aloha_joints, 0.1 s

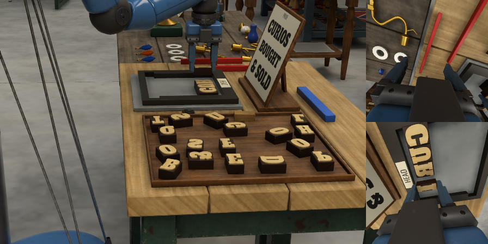R joints -31 20 83 0 -103 128, 489 27 66, 0 0 -100, -99 13 0, 49. L joints 7 23 81 0 -104 -7, 570 275 82, 0 0 -100, 0 -100 0, 94. Torso joints 739. Base. Camera 39 -1546 536, 23 90 -36, 97 -24 2
[0.119, 0.404, 1.411, 0.000, -1.815, -0.119, 1.00, -0.536, 0.344, 1.451, -0.002, -1.797, 2.239, 0.52, 0.739, 0.000, 0.000, 0.000]

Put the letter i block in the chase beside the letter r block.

[0.119, 0.404, 1.411, 0.000, -1.815, -0.119, 1.00, -0.536, 0.342, 1.425, -0.002, -1.768, 2.238, 0.41, 0.739, 0.000, 0.000, 0.000]
